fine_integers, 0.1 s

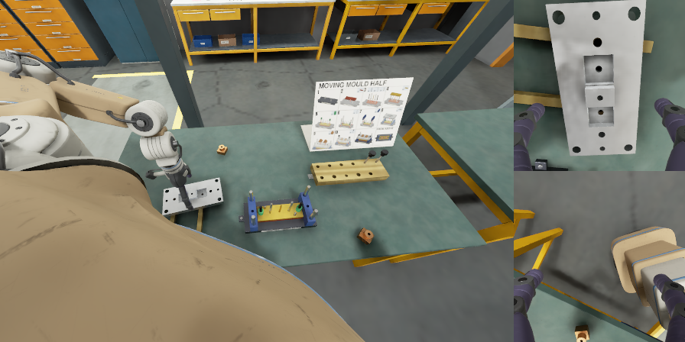R 288 -418 172, 0 0 -100, -94 34 0, 123, tips 0 -70 146, 0 69 147. L 181 420 75, 0 0 -100, 65 76 1, 122, tips 0 69 146, 0 -69 147. Base. Head 35 55. Camera 73 42 635, 47 33 -82, 58 -82 0
28837,-41804,17235,-18014,25734,39,12268,0,-7042,14615,0,6886,14705,18116,41979,7504,10821,29459,70,12179,0,6924,14590,0,-6915,14652,0,0,0,6159,9590

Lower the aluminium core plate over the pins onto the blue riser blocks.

28808,-41794,17248,-18009,25726,53,12269,0,-7034,14619,0,6974,14732,18127,42030,7000,10817,29459,67,12252,0,7004,14577,0,-6932,14648,-2,6,-4,6157,9591
